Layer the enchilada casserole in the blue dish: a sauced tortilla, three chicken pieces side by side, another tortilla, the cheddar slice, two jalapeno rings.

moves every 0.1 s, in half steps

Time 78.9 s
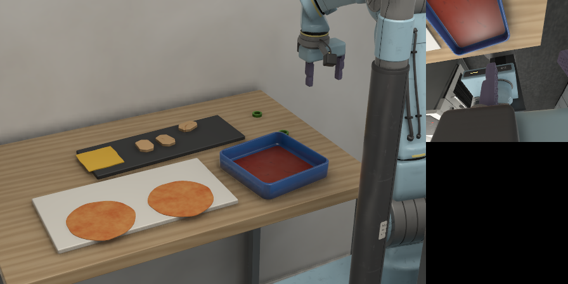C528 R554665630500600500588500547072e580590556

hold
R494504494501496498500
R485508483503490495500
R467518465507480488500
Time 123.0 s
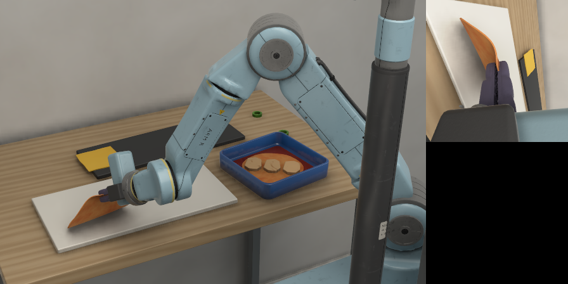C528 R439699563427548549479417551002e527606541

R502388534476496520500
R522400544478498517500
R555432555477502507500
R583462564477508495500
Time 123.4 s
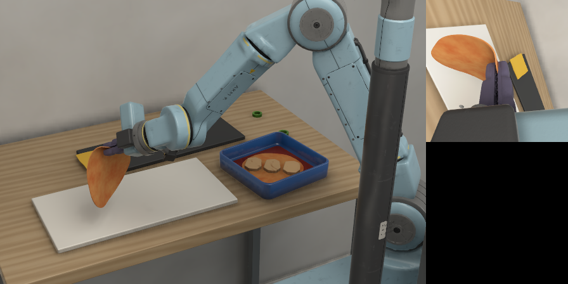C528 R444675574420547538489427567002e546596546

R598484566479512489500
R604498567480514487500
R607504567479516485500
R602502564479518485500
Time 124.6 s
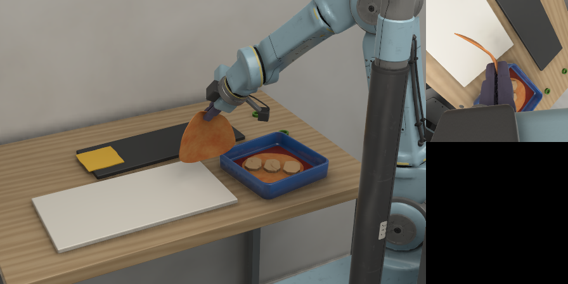C528 R495673606449576541502453588002e571588540

R590502561489530484500
R602502566488534481500
R605502566489536479500
R606502568490540478500
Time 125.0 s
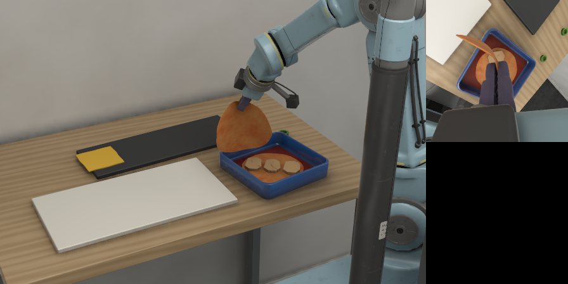C528 R516673620470585544517459590002e572588541

R606504568491542476500
R604502567494542475500
R606502568497542475500
R601502565497542475500e443516531
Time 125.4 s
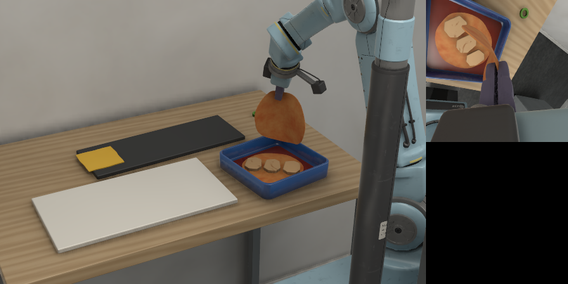C528 R539674635500589545538458583002e567589545

R597502563497544475500e433522536
R579502551500536477500e437524536
R553502536501526479500
R527500517501516487500
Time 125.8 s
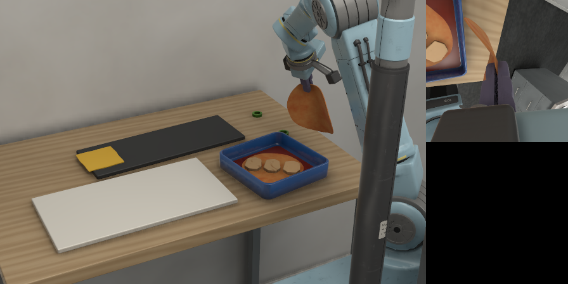C528 R556674646527587541551451571002e554594552

R509500508
hold
hold
hold
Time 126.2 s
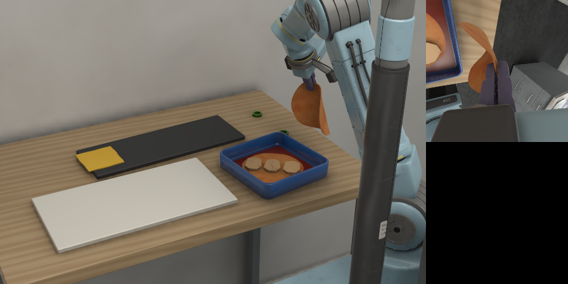C528 R557674647530587540552450569002e552595553

hold
hold
hold
hold
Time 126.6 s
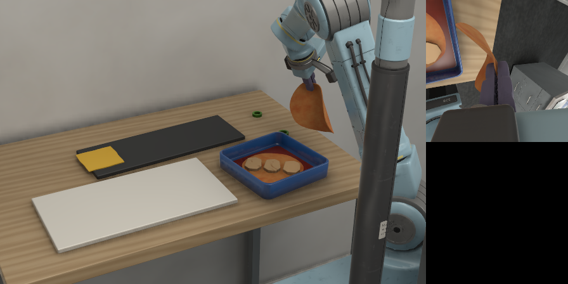C528 R557674647530587540552450570002e552595553

hold
hold
hold
hold
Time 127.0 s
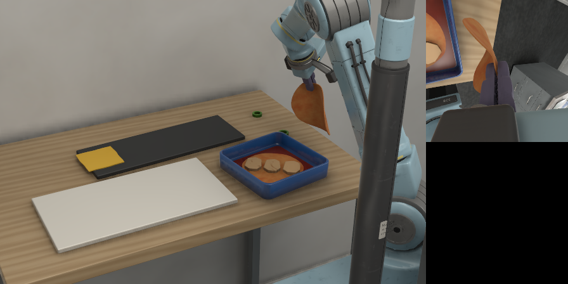C528 R557674647530587540552450570002e552595553

hold
hold
hold
hold
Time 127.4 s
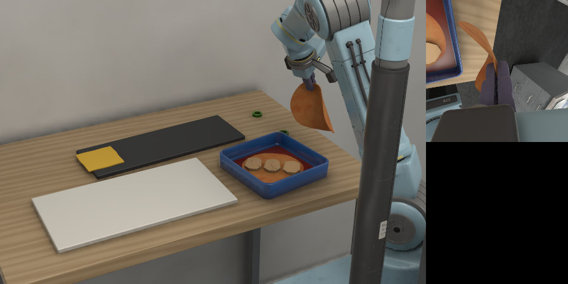C528 R557674647530587540552450570002e552595553

hold
hold
hold
hold
